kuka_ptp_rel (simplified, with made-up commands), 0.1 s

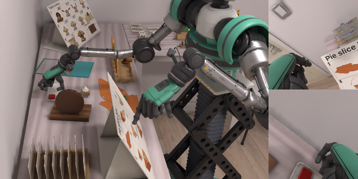R joints 35 14 1 63 6 -59 7, 635 -346 39, 1 -1 -100, 97 -23 1, 27, tips 16 18 107, 17 76 107, 6 44 74, -10 40 66, -21 39 59. L joints 22 65 7 116 63 -89 21, 459 381 323, 0 0 -100, -100 0 0, 72, tips 15 12 123, 16 -105 124, 6 -43 75, -10 -40 66, -21 -39 60. Torso joints 327. Base. Camera 902 1258 978, -34 -80 -50, -93 36 5

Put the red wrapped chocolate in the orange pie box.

R: PTP_REL {A1 0.05, A2 -0.09, A3 -0.11, A4 -1.42, A5 0.14, A6 1.34, A7 -0.35}
L: GRIP(71.5)
